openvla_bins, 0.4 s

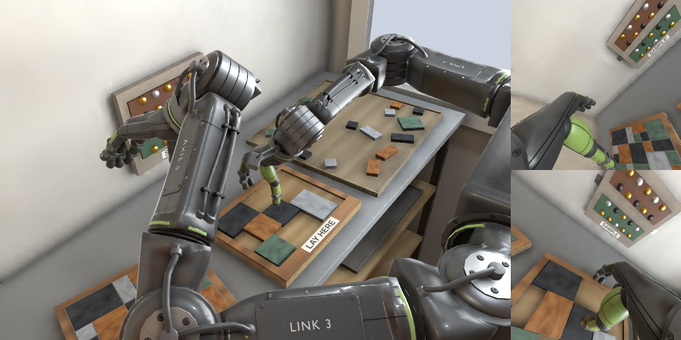R 13 45 956, 7 79 60, -68 -40 61, 72, tips 15 3 125, 24 90 126, 7 90 125, -10 40 65, -22 40 58. L -163 8 686, -24 84 48, 80 45 -40, 96, tips 15 12 123, 21 -106 124, 4 -106 125, -13 -107 122, -28 -104 102. Base. Camera 701, -5 -78 -63

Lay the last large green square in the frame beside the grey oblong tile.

190 96 163 130 148 145 191 128 128 128 128 128 128 128 128 128 128 128 129 128 128 129 128 128 128 128 128 128 255 128 128 128 128 128 128 128 128 128 128 128 128 128 128 128 128 128 128
